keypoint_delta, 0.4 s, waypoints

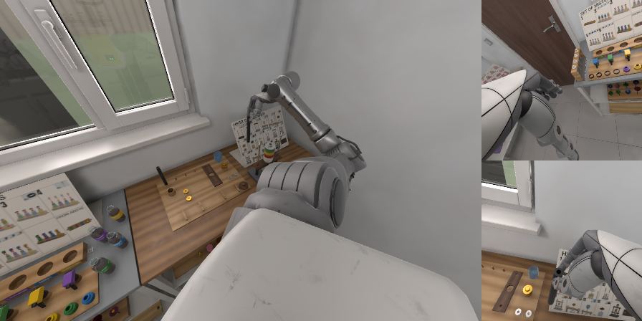R 45 394 703, -38 91 -16, -39 0 92, 2, tips 17 39 134, 17 66 135, 7 49 67, -11 47 60. L -572 402 -388, 0 100 0, 91 0 -41, 104, tips 9 10 133, 25 -112 135, 6 -113 135, -11 -113 131. Base. Head -66 44. Camera 775, 0 70 72, 100 0 0

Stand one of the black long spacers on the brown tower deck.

R632428530506501495506501485t501518494i503482493m500500500r500499500 L500500500 B500500500
